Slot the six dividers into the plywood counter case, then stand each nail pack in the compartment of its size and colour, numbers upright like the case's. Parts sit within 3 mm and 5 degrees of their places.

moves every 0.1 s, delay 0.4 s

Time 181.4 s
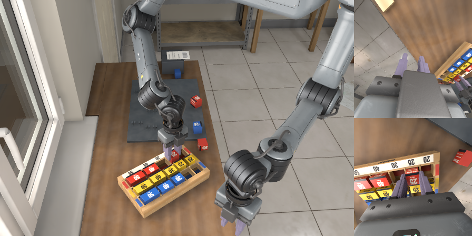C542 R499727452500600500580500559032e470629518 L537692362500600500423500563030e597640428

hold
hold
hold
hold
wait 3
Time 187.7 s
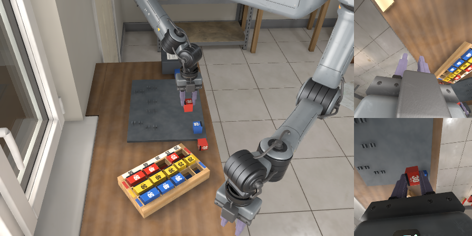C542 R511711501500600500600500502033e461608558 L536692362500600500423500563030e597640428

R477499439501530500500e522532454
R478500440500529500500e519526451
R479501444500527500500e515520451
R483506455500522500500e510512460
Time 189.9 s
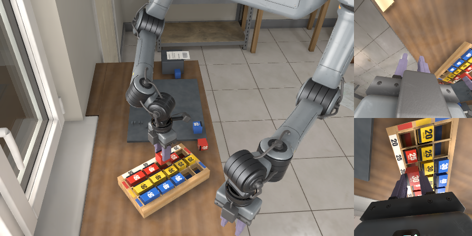C542 R490719446500600500559500420033e477633520 L537692362500600500423500563030e597640428

R500509500
R500507500
R500505500
hold
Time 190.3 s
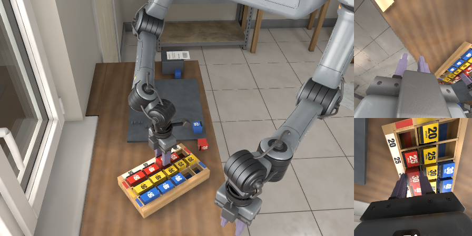C542 R490726446500600500560500420033e477633520 L537692362500600500423500563030e597640428

hold
R500500500
hold
hold
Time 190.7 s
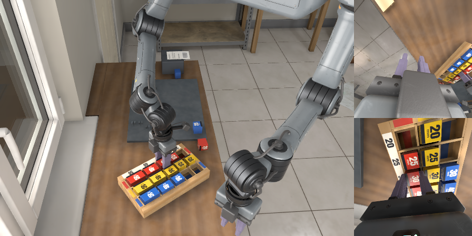C542 R490729446500600500559500420033e477633519 L537692362500600500423500563030e597640428

hold
R500500500500500500504
hold
hold
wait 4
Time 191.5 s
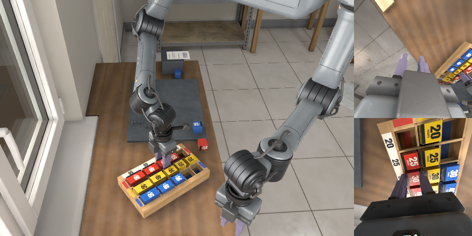C542 R490729446500600500560500420037e477633519 L537692362500600500423500563030e597640428

R500493500
R500485500
R500477500500499500500
R501473501500496500509e499499502
R504481503501487500500
R506492505503478500500
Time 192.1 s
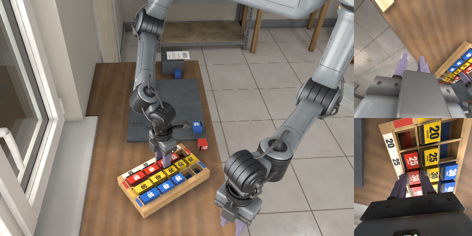C542 R490726446500600500560500420037e477633520 L537692362500600500423500563030e597640428

R509498506504471500500
R511500507504465499500
R512500508505463498500
R511500508505463498500
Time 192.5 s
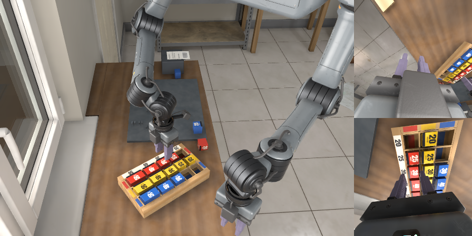C542 R492718448500600502574501433044e476632520 L536692362500600500423500563030e597640428

R512500507505463498500
R512500508505463497500
R512500508505463496500e492494483
R512500507505464496500e484487475
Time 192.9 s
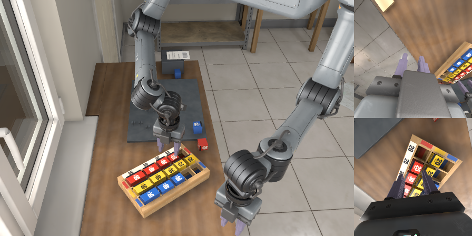C542 R497717451499600508598502482046e473631514 L537692362500600500423500563030e597640428

R512500507505464496500e479482468
R511500508505464495500e480479464
R512499509506464494500e484478463
R512499508506464493500e489477460
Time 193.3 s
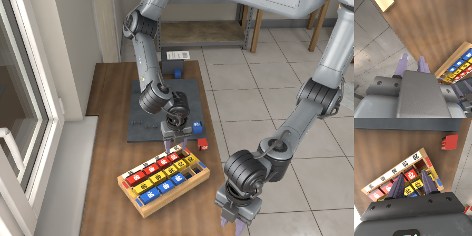C542 R502717454498599514592497538046e469628506 L537692362500600500423500563030e597640428

R512500508506464493500e495481465
R511500508506464492500e500484468
R512500509506464491500e504488474
R512499508506464491500e508494481
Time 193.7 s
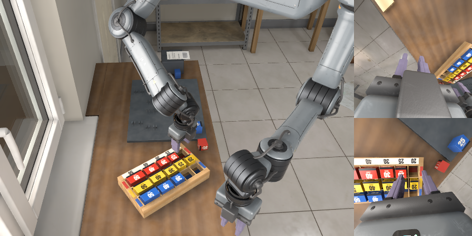C542 R508717458496598520557485581046e462618489 L537692362500600500423500563030e597640428

R512499508506465491500e509497484
R512500508506465490500
R511500508506465490500
R512500508506465489500
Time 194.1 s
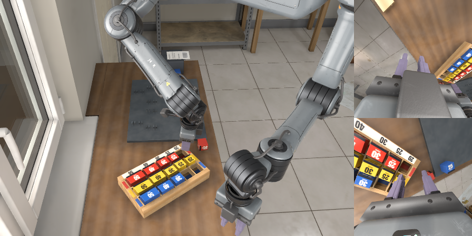C542 R513717461495596527503473596046e464613478 L536692362500600500423500563030e597640428

R513499508506465488500
R512499508506465488500
R511500507507465488500
R512500507507465487500
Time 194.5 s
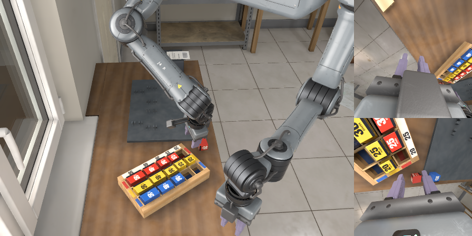C542 R518717465494594533449469580046e468612471 L536692362500600500423500563030e597640428

R512499507507466486500
R511500508507467486500
R511504508506469486500
R511510506505472487500
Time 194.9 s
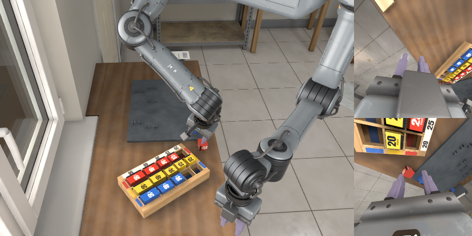C542 R523717468493592539410477538046e474612465 L537692362500600500423500563030e597640428

R507519504504481491500
R504524503502490495500
R501519501501496498500
R500510500
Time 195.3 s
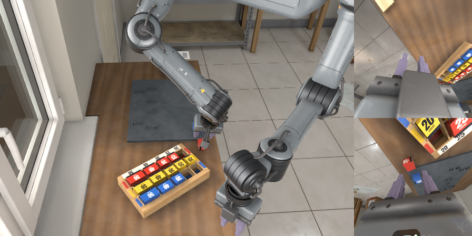C542 R528719471492590544401495490046e480612461 L536692362500600500423500563030e597640428

hold
hold
hold
hold
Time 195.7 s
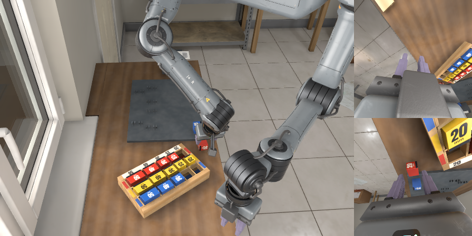C542 R529727472492589545402500481046e486615462 L537692362500600500423500563030e597640428

hold
R500503502500499500500
R499506505500498500500
R499512507500498500500
R499517509e505512512
R499517509e504515516
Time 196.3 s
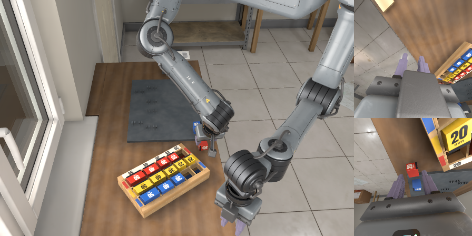C542 R529727472491589545402500481046e486616462 L536692362500600500423500563030e597640428

R498515508500500500497e503511512
R499509504
R500504501
R500501500
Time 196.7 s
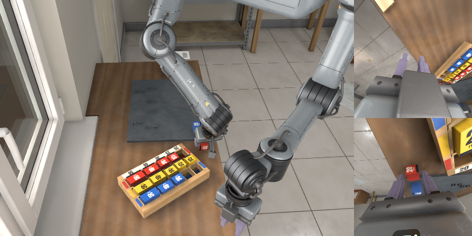C542 R528734476491589545402500479046e488620466 L537692362500600500423500563030e597640428

R500500500500500500497
R500500500500500500497
hold
R500500500500500500497
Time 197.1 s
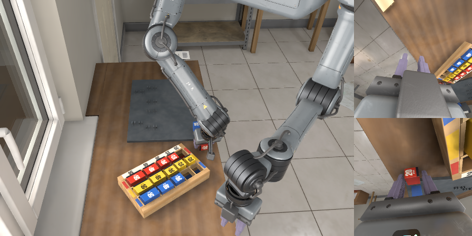C542 R528737477491589545402500479043e489622468 L537692362500600500423500563030e597640428

hold
R500500500500500500497
hold
R500500500500500500497
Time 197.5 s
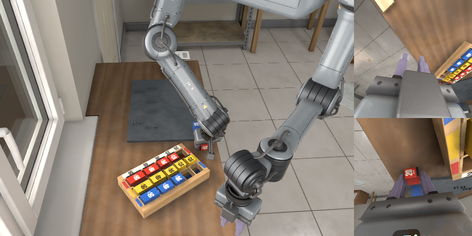C542 R528737477491589545402500479037e489622468 L537692362500600500423500563030e597640428

hold
R500499500500500500497
R500493500
R500485500
R500472500
R498461501499500499500
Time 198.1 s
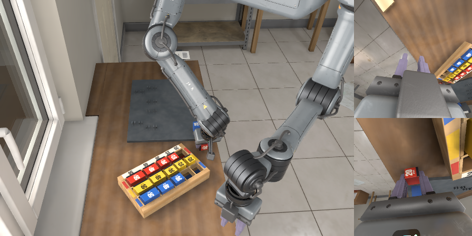C542 R528737477491589545402500479033e489622467 L537692362500600500423500563030e597640428

R495463502496498495500
R490472506493495489500
R485486510488491481500
R480496513482487474500
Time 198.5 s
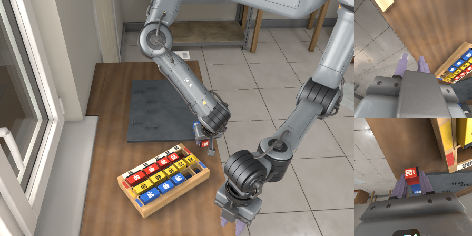C542 R528727477491589544402501479033e481617466 L537692362500600500423500563030e597640428

R477500515478486472500
R476499515475486472500
R477499513473486473500
R477498512470486475500e480481583
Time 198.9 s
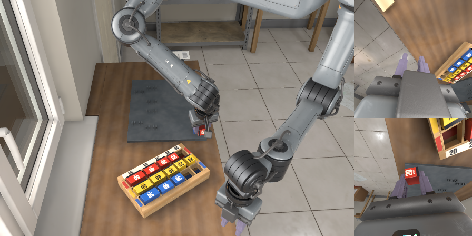C542 R523717480507595530407518467033e456607480 L537692362500600500423500563030e597640428

R476497513468487477500e495491583
R473497516468488478500e503496561
R472500515467490480500
R474504513467492482500
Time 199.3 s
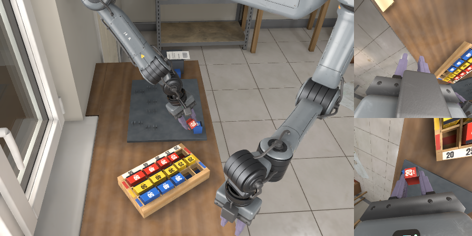C542 R513717486543590500429534439033e439596514 L536692362500600500423500563030e597640428

R480515512473494486500
R486525509480496490500
R494526505488498494500
R499521503
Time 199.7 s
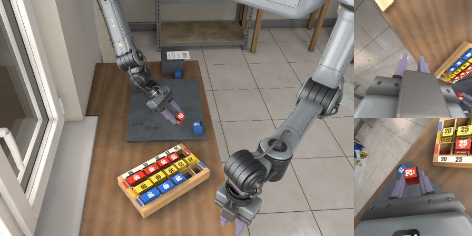C542 R502716492571564471450516415033e442597532 L536692362500600500423500563030e597640428

R499512501
hold
hold
R500500500500500500500
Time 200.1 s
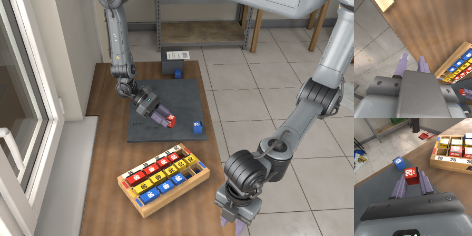C542 R497726495580545461456500410033e452612530 L537692362500600500423500563030e597640428

hold
hold
R500501500
R500503500
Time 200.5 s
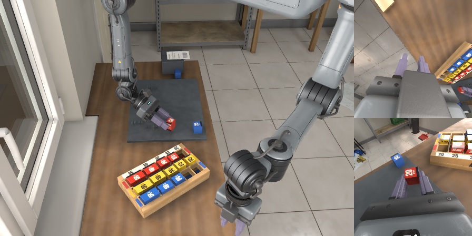C542 R496728495580545460456500410033e452613530 L537692362500600500423500563030e597640428

R500506500
R500508500
R500508500
R500507500
R500504500
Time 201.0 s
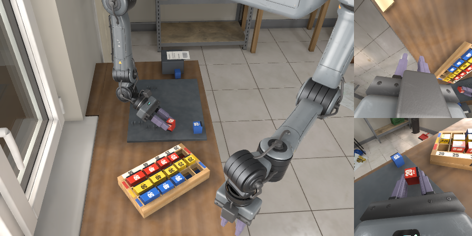C542 R496729495580545460456500410033e454615529 L537692362500600500423500563030e597640428

R500502500500500500512
hold
hold
hold
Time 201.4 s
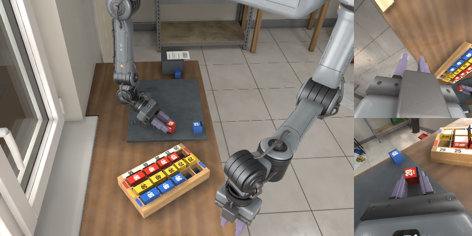C542 R496732495580545460456500410033e456617528 L537692362500600500423500563030e597640428

R499499500
R497498501
R493496503
R487493506
